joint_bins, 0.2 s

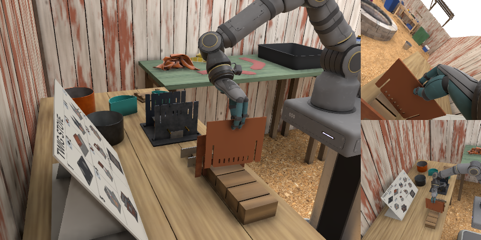R joints 1 35 -3 90 53 71 -120, 498 110 190, 0 18 -98, -1 98 18, 0, tips 13 35 104, 17 45 105, 1 43 105. Torso joints 586. Base. Camera 880 679 497, -34 -85 -41, -93 36 3

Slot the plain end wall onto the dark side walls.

128 118 128 120 123 140 143 0 128 128 128 128 128 128 128 128 128 128 128 128 128
